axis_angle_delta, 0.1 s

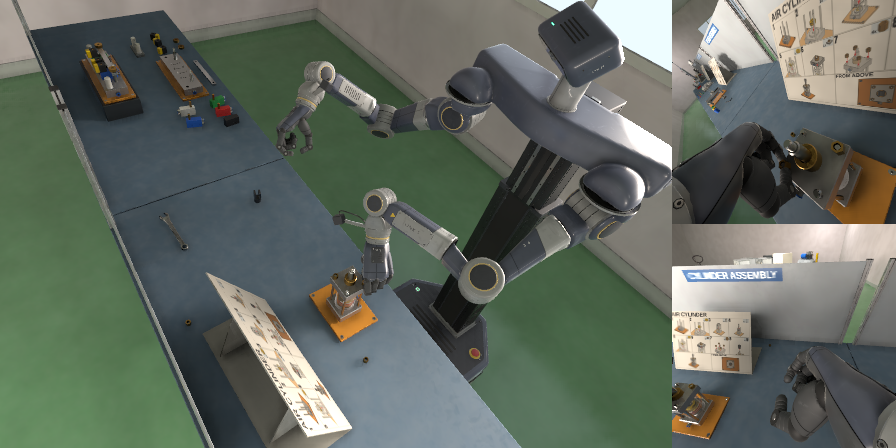R 484 -400 313, 11 60 -79, 98 -18 0, 9, tips 18 30 106, 18 64 108, 7 43 74, -10 40 66, -21 39 60. L 486 -35 144, 0 0 -100, -52 -85 0, 1, tips 18 -34 106, 19 -57 108, 7 -43 71, -10 -40 63, -21 -39 57. Base. Camera 999 371 1122, -44 -48 -76, -82 57 11

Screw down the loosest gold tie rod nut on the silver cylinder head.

right position: 0.0 0.0 0.0; gripper: 0.9; thumb: 0.0 0.1 0.0; index: 0.0 -0.1 0.1; middle: 0.0 0.0 0.0; ring: 0.0 0.0 -0.1; little: 0.0 0.0 0.0
left position: 0.0 -0.1 -0.1; rotation: -0.10 0.09 -0.99 3.5; gripper: 0.0; thumb: 0.4 -3.2 -2.4; index: 0.7 2.8 -2.6; middle: 0.0 0.0 -0.3; ring: 0.0 0.0 -0.2; little: 0.1 -0.1 -0.2
base: 0.0 0.0 0.0
